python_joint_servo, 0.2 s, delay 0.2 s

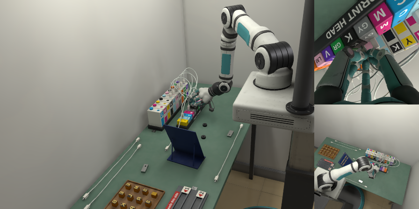R joints 49 68 105 -52 -52 5, 552 -325 893, 83 -1 -56, 56 3 83, 5, tips 0 -10 141, 13 -5 148, 10 7 143, -8 7 143, -11 -4 149. Torso joints 866. Base. Camera -82 1171 1775, 45 -76 -48, -88 -46 -10
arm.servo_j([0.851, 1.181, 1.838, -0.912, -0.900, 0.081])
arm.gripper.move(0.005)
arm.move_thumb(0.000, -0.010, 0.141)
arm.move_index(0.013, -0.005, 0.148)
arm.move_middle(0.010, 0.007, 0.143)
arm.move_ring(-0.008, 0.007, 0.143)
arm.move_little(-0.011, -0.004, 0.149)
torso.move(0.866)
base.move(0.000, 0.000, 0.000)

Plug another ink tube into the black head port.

arm.servo_j([0.857, 1.219, 1.819, -0.907, -0.933, 0.065])
arm.gripper.move(0.000)
arm.move_thumb(0.000, -0.006, 0.140)
arm.move_index(-0.010, 0.003, 0.132)
arm.move_middle(-0.001, -0.001, 0.135)
arm.move_ring(0.002, -0.003, 0.135)
arm.move_little(0.014, 0.005, 0.131)
